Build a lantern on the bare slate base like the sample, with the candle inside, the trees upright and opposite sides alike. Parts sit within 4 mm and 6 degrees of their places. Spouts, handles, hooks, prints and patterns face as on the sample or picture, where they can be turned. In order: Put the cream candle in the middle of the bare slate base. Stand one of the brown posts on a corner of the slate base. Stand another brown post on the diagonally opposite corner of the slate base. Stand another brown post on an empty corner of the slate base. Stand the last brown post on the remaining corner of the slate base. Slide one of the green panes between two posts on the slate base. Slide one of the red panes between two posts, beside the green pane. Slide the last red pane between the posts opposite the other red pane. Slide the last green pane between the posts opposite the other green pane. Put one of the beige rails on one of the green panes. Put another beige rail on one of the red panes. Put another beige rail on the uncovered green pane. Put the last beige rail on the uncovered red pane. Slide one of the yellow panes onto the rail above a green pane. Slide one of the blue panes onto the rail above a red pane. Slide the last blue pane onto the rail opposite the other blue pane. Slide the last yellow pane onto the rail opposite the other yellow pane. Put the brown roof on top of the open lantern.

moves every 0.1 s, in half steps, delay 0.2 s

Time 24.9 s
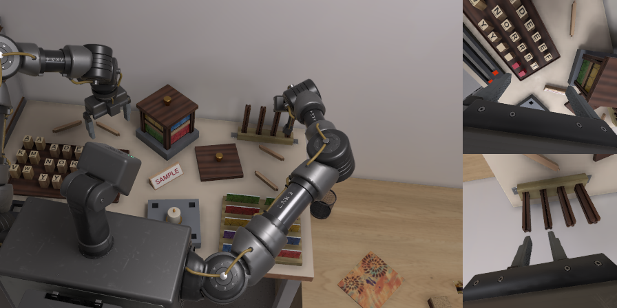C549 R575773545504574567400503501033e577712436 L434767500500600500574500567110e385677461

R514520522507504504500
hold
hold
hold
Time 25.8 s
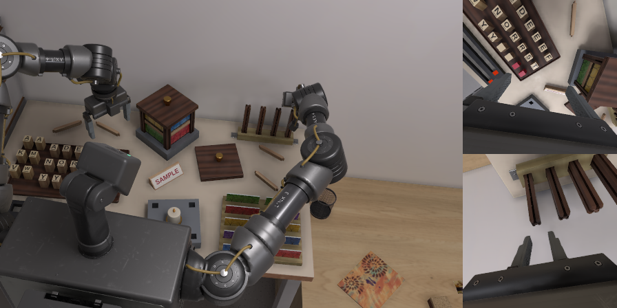C549 R579775550504571571400500505033e576717439 L434768500500600500574500567110e386678461

R498536500
R500548500
R500546500
R500540500
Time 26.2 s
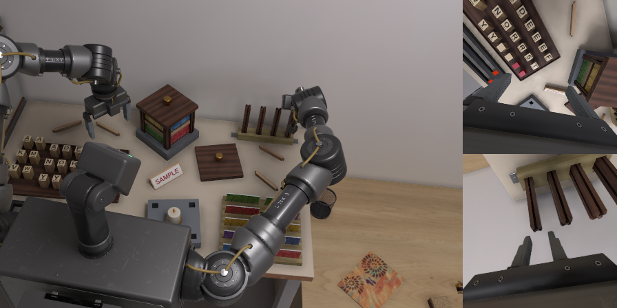C549 R579781550504571571400500505033e577721440 L434767500500600500574500567110e386678461

R498524500
hold
hold
hold
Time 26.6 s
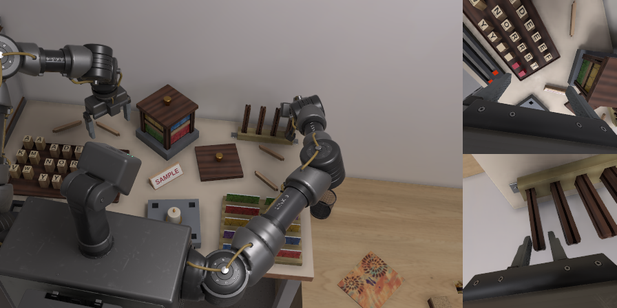C549 R579788550504571571400500505033e577725440 L434768500500600500574500567110e385678461

R500500500500500500466
hold
hold
hold
